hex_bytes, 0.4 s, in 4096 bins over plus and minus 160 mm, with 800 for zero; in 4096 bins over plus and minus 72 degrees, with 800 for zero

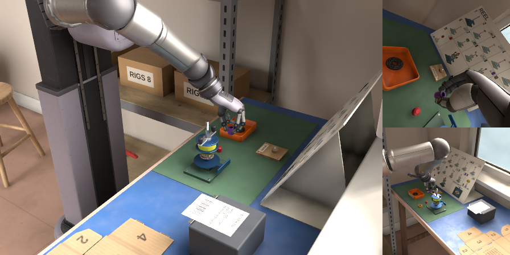R 99 573 967, 0 100 -1, 97 0 -23, 8, tips 13 28 104, 20 49 105, 5 48 106, -8 34 52. Base. Camera 652, -1 51 86, 100 1 0

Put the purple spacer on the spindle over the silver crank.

56E6804E98068076D7FFF80C8287FE7FC7EC7F37FB7ED7F78008007E3800800800
